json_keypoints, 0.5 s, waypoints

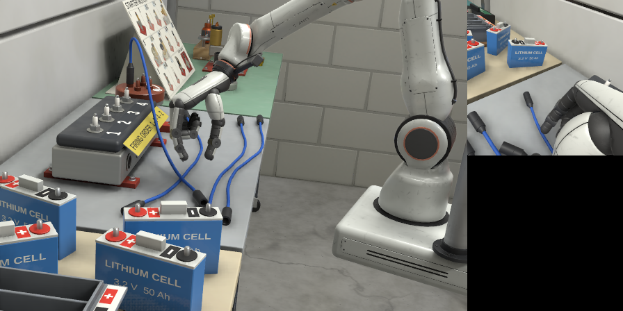R 531 179 104, -23 22 -95, 70 71 0, 21, tips 21 36 176, 22 96 178, 8 61 105, -14 57 94, -30 55 85. Base. Camera -115 1384 592, 39 -86 -34, -89 -44 9
{"arm": {"points": [558.3, 152.5, 218.0, 516.7, 164.7, 104.3, 545.6, 194.0, 104.3], "thumb": [21.1, 36.4, 176.2], "index": [21.9, 96.5, 178.4], "middle": [8.5, 61.2, 104.9], "ring": [-14.1, 57.4, 93.5], "little": [-30.3, 55.4, 84.5]}, "base": [0.0, 0.0, 0.000]}

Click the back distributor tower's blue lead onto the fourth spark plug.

{"arm": {"points": [546.2, 169.4, 168.4, 505.4, 179.5, 54.1, 533.5, 209.9, 54.2], "thumb": [20.9, 36.3, 176.2], "index": [22.3, 96.1, 178.3], "middle": [7.1, 61.9, 105.7], "ring": [-14.2, 57.5, 93.3], "little": [-29.8, 55.4, 84.4]}, "base": [-0.1, 0.0, 0.000]}
